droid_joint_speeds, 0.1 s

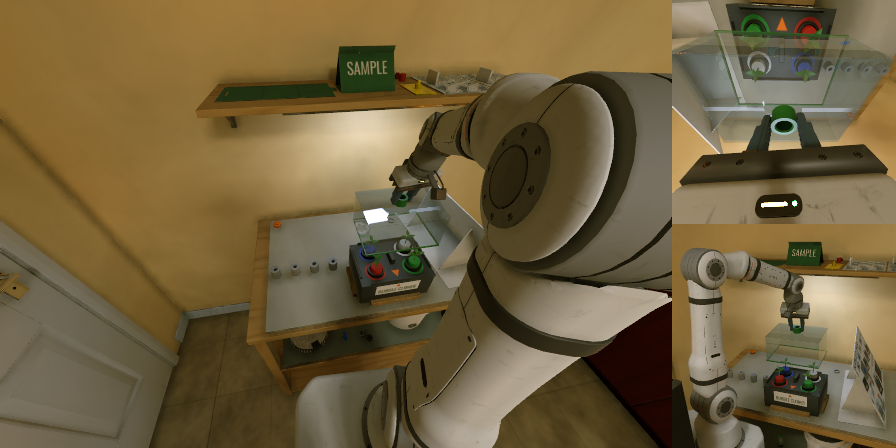R joints 16 0 113 12 49 -34, 512 -94 365, 35 7 -93, -20 98 0, 35. Torso joints 533. Base. Camera 6 142 750, 73 -7 -68, -10 -100 0

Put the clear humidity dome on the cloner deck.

[0.05, 0.12, 0.40, 0.15, -0.49, -0.24, 0.73, 0.000, 0.000, 0.000, 0.00]
